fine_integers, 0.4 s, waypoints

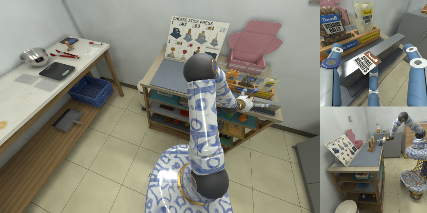R 477 -365 850, 44 -79 -42, -88 -28 -39, 105, tips 0 -86 146, 71 41 147, 12 -7 128. Base. Camera 12 154 1437, 58 2 -82, 4 -100 0
47653,-36516,84966,17527,-16487,14600,10538,0,-8553,14611,7107,4118,14652,1247,-722,12773,0,0,0

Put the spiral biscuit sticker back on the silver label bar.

47719,-36477,84428,17526,-16494,14605,10509,0,-8538,14617,7137,4075,14599,1210,-734,12796,-5,-3,4
